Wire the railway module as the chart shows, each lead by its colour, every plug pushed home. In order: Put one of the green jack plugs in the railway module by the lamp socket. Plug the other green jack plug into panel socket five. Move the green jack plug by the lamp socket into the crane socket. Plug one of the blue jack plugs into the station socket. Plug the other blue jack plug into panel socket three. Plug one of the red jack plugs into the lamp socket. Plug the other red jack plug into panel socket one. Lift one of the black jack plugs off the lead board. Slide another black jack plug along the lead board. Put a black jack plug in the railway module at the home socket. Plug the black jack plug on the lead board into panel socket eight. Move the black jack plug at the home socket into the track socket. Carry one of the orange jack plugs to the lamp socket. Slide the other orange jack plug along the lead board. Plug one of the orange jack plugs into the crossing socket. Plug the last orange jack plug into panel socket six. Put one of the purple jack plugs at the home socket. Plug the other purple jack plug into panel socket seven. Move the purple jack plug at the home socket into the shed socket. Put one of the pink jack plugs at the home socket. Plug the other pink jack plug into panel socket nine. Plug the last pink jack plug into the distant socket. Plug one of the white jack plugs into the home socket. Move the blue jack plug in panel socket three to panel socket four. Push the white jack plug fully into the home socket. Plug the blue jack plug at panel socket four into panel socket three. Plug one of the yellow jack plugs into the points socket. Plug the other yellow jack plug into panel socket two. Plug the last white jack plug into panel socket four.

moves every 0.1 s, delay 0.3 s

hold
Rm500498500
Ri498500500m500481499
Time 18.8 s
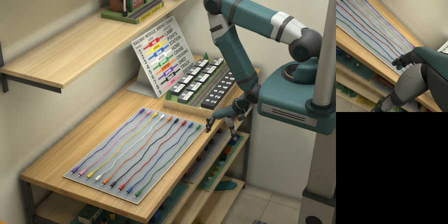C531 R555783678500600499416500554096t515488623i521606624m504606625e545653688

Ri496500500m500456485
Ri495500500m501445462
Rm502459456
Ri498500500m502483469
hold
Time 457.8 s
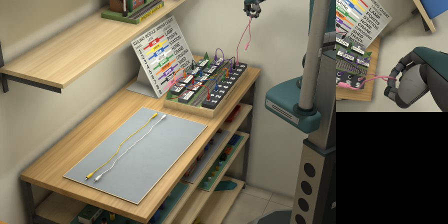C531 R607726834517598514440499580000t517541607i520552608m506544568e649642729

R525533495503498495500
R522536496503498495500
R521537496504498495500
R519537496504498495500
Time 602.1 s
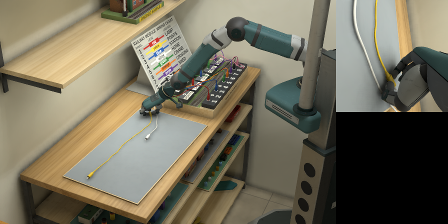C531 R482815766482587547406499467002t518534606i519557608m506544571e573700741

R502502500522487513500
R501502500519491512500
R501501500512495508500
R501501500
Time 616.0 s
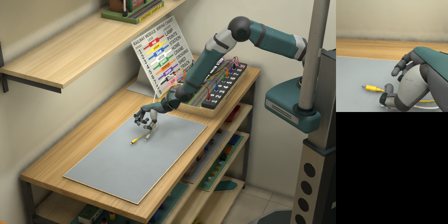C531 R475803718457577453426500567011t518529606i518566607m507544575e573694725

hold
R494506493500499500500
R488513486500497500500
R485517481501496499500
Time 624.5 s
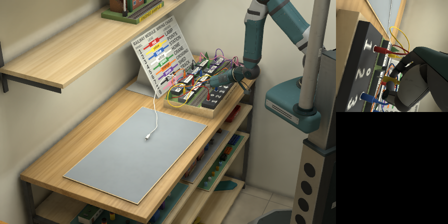C531 R555790787477560577403493476001t517534606i519556608m506545564e598669755

R500505500
R500505500500500500500
R500504501t501505498
R501503501t501506497i501495497m500500499
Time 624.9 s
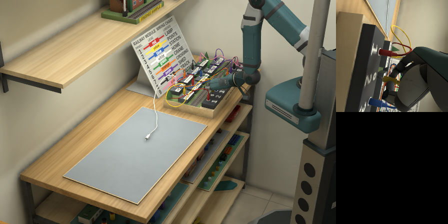C531 R555793787476560576403491477001t517534606i519556608m506545564e595673757

Ri501494497
Rt501507497i501493496m500500498
Rt501508497
Rt501511495i502490494
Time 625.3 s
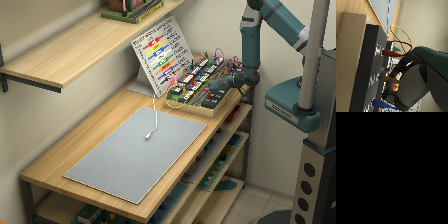C531 R555795787476560576403490477001t517535606i519556608m506545564e594674757

Rt502517491i503485490m500500501
R500501500499500499500t503520488i504482487m500500501
R500501500495502498500
R501502500490504497500m500500499
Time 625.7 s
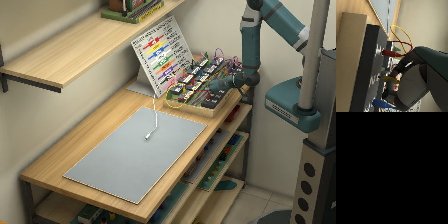C531 R555795787476560576403490477000t517535606i519556608m507545563e594674757

R501503500488505496500
R501504500489505495500
R501505500493503497500
R502506499
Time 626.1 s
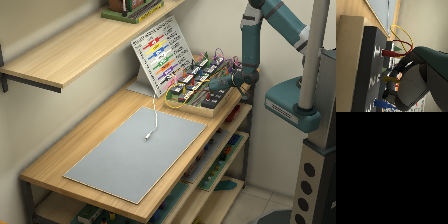C531 R555795787480567571402491482000t516536606i519556608m507545563e597671756

R503506499499501499500
R504506499
R503506500
R502506501
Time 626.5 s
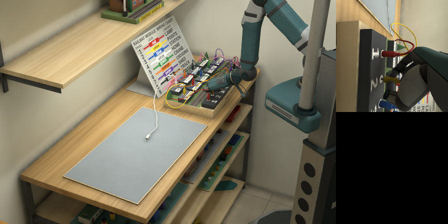C531 R555797787485573566401492486000t515536606i519556608m507545563e598670756

R500506500
R500507499
R500507498500499499500
R501508497
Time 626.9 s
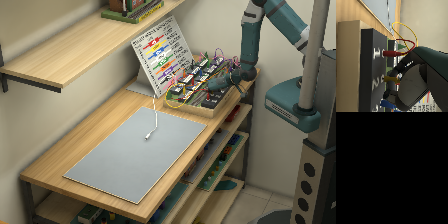C531 R555797787485574566401492486000t515536606i519557608m507545563e597670756

R502508498
R503508499
R504506500
R504506501500501499500
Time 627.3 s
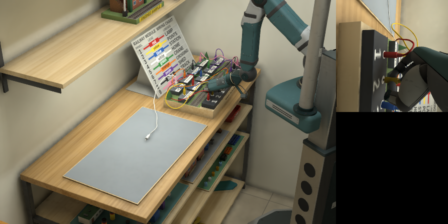C531 R555798787485574566401492486000t514536606i519556608m507545562e597671756

R503507501
R502506500500500499500
R501504500
R501502500
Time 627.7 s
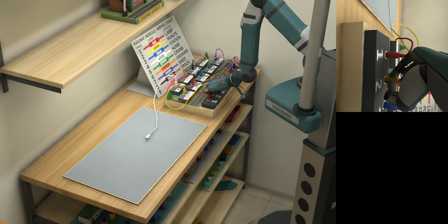C531 R555798787485574566401492486000t514536606i519557608m507545562e596671756

hold
hold
R501501500i504482488
Rt505513493i503488492m500500502
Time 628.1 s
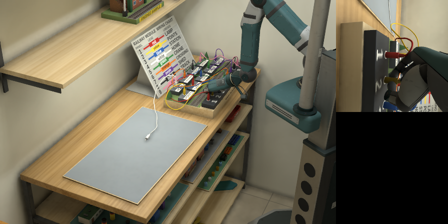C531 R555798787485574566401492486000t514536606i519556608m507545562e597671756

R501500500t504502498i500500498m500498507
R501499499t503494500i499508500m500499507
R502494496500499499500t502493500i499509500m500500507
R502488493t501492501i499509501m500500505
R502482490500498500500t500497500i499506500m500500506
R502478487500497500500i500502500m500500504
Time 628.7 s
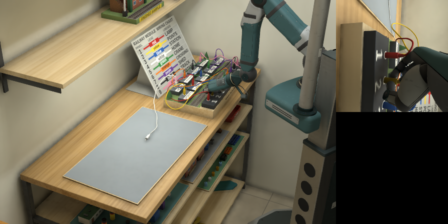C531 R555798786485574566401493486004t517533606i518561607m507543568e597670755

R501470485500496500500t500501500i500499500m500500502
R499463483500496500500i500497500
R493458484500496500500
R489459487500496500500
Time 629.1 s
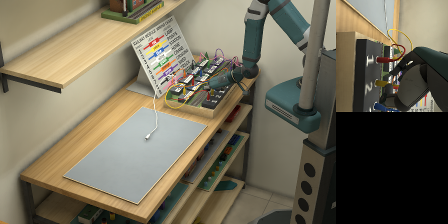C531 R556790782483574565402493482012t517528606i517568608m507543575e604661749

R491474492500497500500
hold
hold
hold
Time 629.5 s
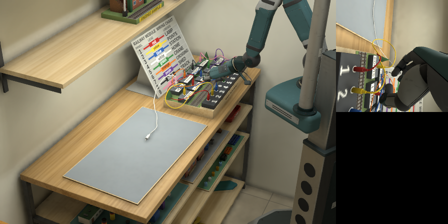C531 R553773776479574564403493476010t518529607i517565608m507543575e618650739

R487485491490504502500
R472472482479509504500
R461472474473512504500
R456482469471512504500
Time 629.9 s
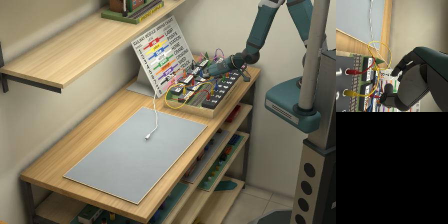C531 R552773775479575563403493477010t518529607i517565608m507543575e620649737

R451492465470513503500
R450498462471514502500
R450504462472514501500
R449509462474514500500
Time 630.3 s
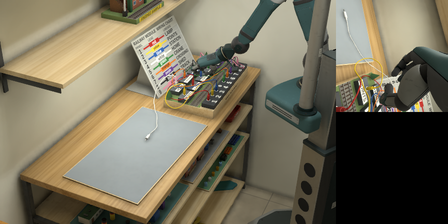C531 R536763764482592534402482498010t518529607i517565608m507543575e621648732

R449516464477513499500
R450522466480512499500
R452528469483511499500
R454533471486509499500
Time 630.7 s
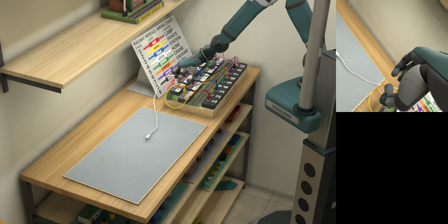C531 R515766748486599500404486525010t518529607i517565608m507543575e607654731

R459538474489507499500
R466541478491505500500
R477542482494503500500
R486543486
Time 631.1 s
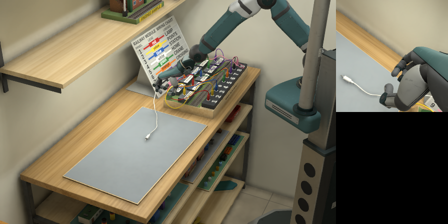C531 R495777735487597479409497541010t518529607i517565608m507543575e590668729

R493543489499499501500
R496541491
R498526495500499501500
R500510498
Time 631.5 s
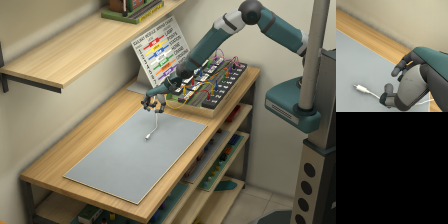C531 R486794727487595473411501545010t518529607i517565608m507543575e579682727

hold
hold
R496509491498500501500
R492518483497501501500
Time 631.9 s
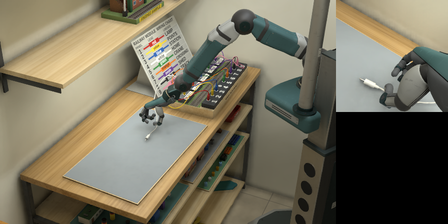C531 R485803726487595472410500544010t518529607i517565608m507543575e576687727

R492524481497501501500
R494522485497501502500
R497519491
R499515496
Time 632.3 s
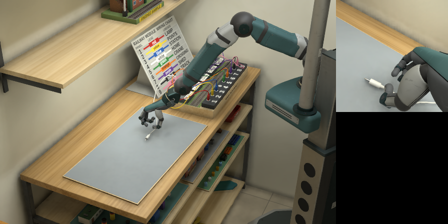C531 R483808721486594470410500544010t518529607i517565608m507543575e573693725

R500509499
hold
hold
hold
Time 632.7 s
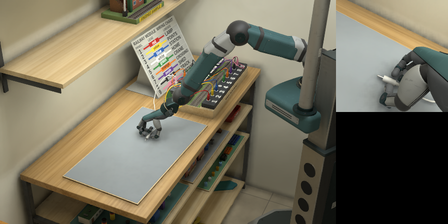C531 R482816718484593468411500545010t518529607i517565608m507543575e571698724

R500500501
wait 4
Rt500503500i501495500
hold
Rt500503500i501495500
Rt500503500i501495500
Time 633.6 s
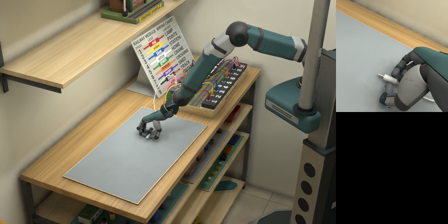C531 R482816718484593468411500545008t518530606i518562608m507543575e571698724

Ri500495500
Rt500499500i500495500
Rt500499499i500499499
Rt500500499m500500498
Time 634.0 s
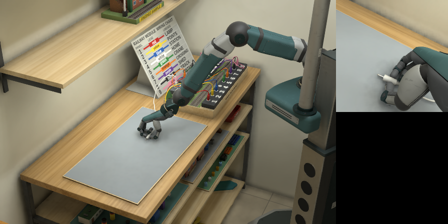C531 R482816718484593468411500545002t518533607i519557608m507543575e571698724

R500501500496504502500t500503499i500499499m500500497
R501502500489512507500
R501502500483518511500t500501500m500500498
R501502500480519514500
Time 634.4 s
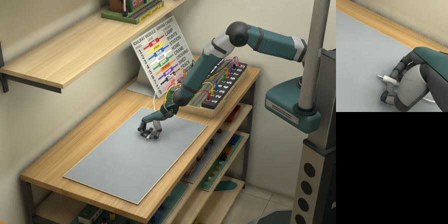C531 R482816718482593467411500547003t518533606i519557607m507543573e571698724

R501502500480516515500m500500499
R501502500482514516500
R501502500487509513500
R501502500493504507500
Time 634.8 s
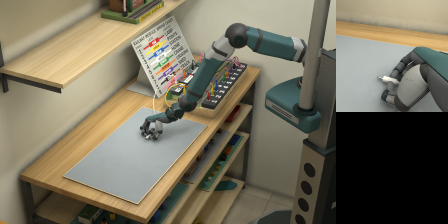C531 R481815717453574451427500569002t518533606i519557608m507543571e570701724

hold
R500502499
hold
R500499499t500503499i501496499
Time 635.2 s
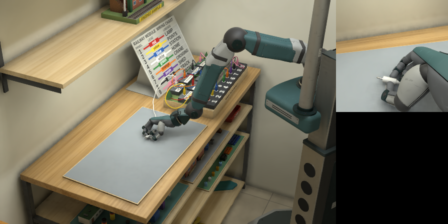C531 R481815717444564448431499573002t518533606i519556608m507543570e569704724

R500494499t500506497i501494497m500501498
R500489499t501508496i502492496m500500497
R500485500
R500485500t501508497i501492496m500500497
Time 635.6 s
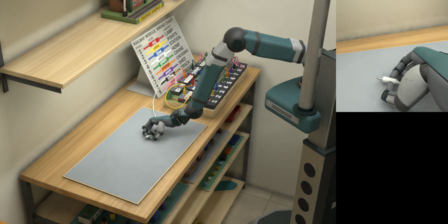C531 R481814717444565448431500573001t518534606i519556608m507544570e569703724

R500486500m500500497
R500489500m500500497
hold
R500498500m500501498
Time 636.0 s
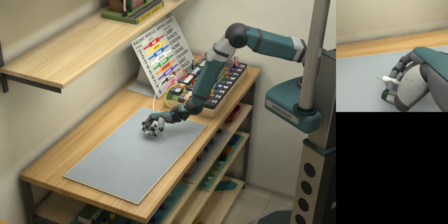C531 R481809717444564448431500573000t518534606i519555608m507544566e571698724

hold
hold
hold
R501489502502499500500
R502477505506497500500
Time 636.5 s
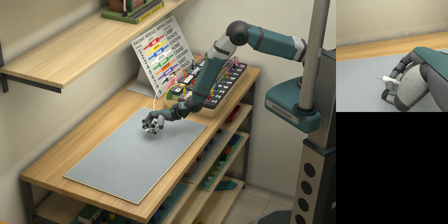C531 R481807717444564448431500573001t518534606i519555608m507545563e571697724

R505460511514493500500
R508449516522490499500
R510444520526488499500
R513446522527488499500
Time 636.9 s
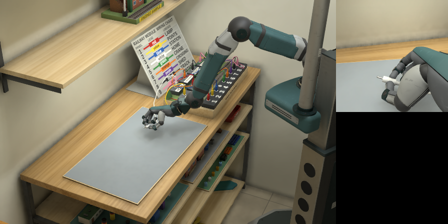C531 R482798719446569452428493569001t518534606i519555608m507545563e575689725

R516450525527488498500
R519454530527489498500
R523459535528490497500
R526463538528490496500
